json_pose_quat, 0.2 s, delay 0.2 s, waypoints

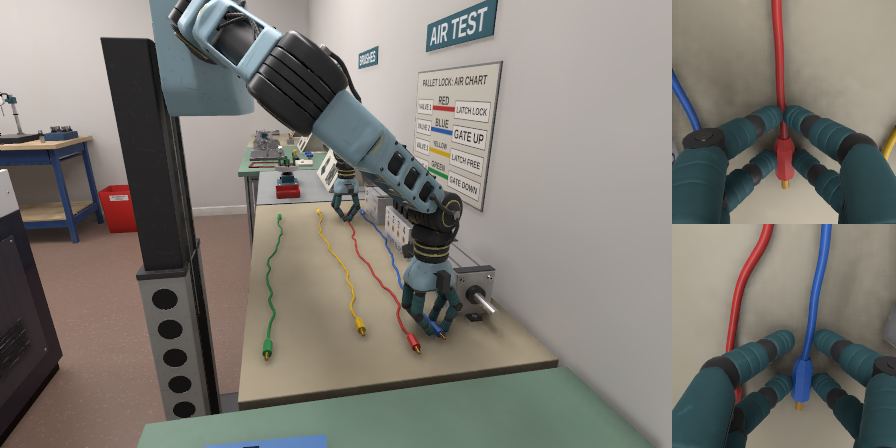R 419 -382 15, 0 0 -100, 99 14 0, 12, tips 19 0 131, 19 28 132, -19 29 131, -19 -1 131. L 402 264 16, 0 0 -100, -100 3 0, 0, tips 19 7 132, 19 -9 132, -19 -12 130, -19 13 131. Base. Camera 154 -936 418, 16 93 -33, 98 -17 0
{"right": {"position": [0.419, -0.382, 0.015], "rotation": [0.001, 0.655, 0.756, 0.001], "gripper": 0.012, "thumb": [0.019, 0.000, 0.131], "index": [0.019, 0.028, 0.132], "middle": [-0.019, 0.029, 0.131], "ring": [-0.019, -0.001, 0.131]}, "left": {"position": [0.402, 0.264, 0.016], "rotation": [0.001, 0.697, -0.717, 0.000], "gripper": 0.000, "thumb": [0.019, 0.007, 0.132], "index": [0.019, -0.009, 0.132], "middle": [-0.019, -0.012, 0.130], "ring": [-0.019, 0.013, 0.131]}, "base": [0.000, 0.000, 0.000]}

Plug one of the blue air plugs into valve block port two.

{"right": {"position": [0.419, -0.382, 0.013], "rotation": [0.000, 0.655, 0.756, 0.000], "gripper": 0.005, "index": [0.019, 0.022, 0.132], "middle": [-0.019, 0.029, 0.130], "ring": [-0.019, 0.000, 0.131]}, "left": {"position": [0.402, 0.264, 0.014], "rotation": [0.000, 0.698, -0.716, -0.001], "thumb": [0.019, -0.016, 0.120], "index": [0.019, 0.022, 0.112], "middle": [-0.019, 0.016, 0.116], "ring": [-0.019, -0.014, 0.116]}}
